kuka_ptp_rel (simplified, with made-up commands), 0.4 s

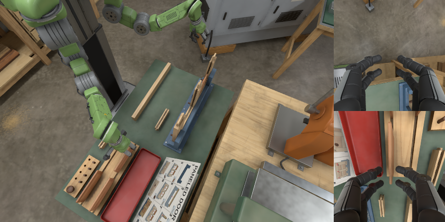R joints 33 -17 79 51 132 137 -83, 455 -419 125, 11 0 -99, -99 0 -11, 29, tips 18 -23 147, 18 22 146, -18 22 147, -18 -22 146. L joints 21 -20 74 69 125 130 -73, 496 390 170, 26 24 -94, 97 -7 25, 34, tips 19 25 146, 18 -25 146, -18 -26 147, -18 25 147. Torso joints 673. Base. Camera 712 -497 972, -19 38 -91, 88 47 1

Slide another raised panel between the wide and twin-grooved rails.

R: PTP_REL {A1 1.61, A2 1.18, A3 -0.85, A4 -0.78, A5 0.82, A6 -0.60, A7 -0.82}
R: GRIP(29.0)
L: GRIP(34.3)
